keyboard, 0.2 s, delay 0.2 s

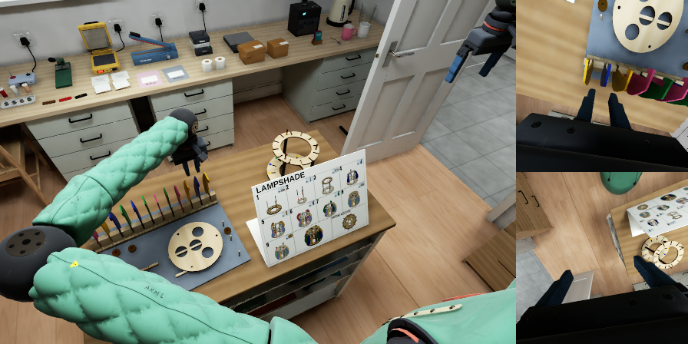R 599 435 746, 0 100 0, -95 0 -31, 110. L -200 783 672, 0 100 0, -87 0 -49, 25. Base. Camera 970, 2 76 65, 100 -3 0

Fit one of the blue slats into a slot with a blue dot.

L> f23 x10
